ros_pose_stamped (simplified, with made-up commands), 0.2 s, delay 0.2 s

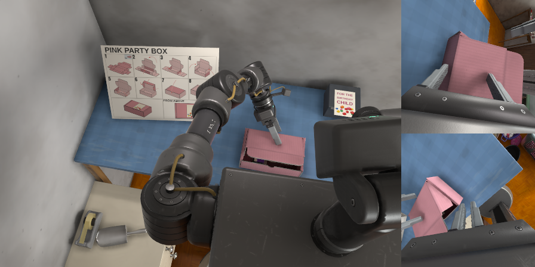R 381 -141 146, 11 11 -99, -61 -77 -16, 13. L 508 14 95, -53 -51 -67, -80 5 59, 90. Base. Camera -80 164 1194, 45 10 -89, 16 -99 -3
right_pose: {position: {x: 0.3812, y: -0.1415, z: 0.1460}, orientation: {x: -0.941, y: 0.328, z: -0.035, w: 0.071}}
right_gripper: {position: 0.0127}
left_pose: {position: {x: 0.5079, y: 0.0143, z: 0.0954}, orientation: {x: 0.687, y: -0.604, z: -0.032, w: 0.402}}
left_gripper: {position: 0.0897}
base: {forward: 0.0000, left: 0.0000, turn_left: 0.000}

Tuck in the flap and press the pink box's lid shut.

right_pose: {position: {x: 0.3591, y: -0.1147, z: 0.1580}, orientation: {x: -0.819, y: 0.563, z: 0.107, w: -0.018}}
right_gripper: {position: 0.0082}
left_pose: {position: {x: 0.5078, y: 0.0142, z: 0.0951}, orientation: {x: 0.687, y: -0.605, z: -0.032, w: 0.401}}
left_gripper: {position: 0.0896}
base: {forward: -0.0001, left: 0.0000, turn_left: 0.000}
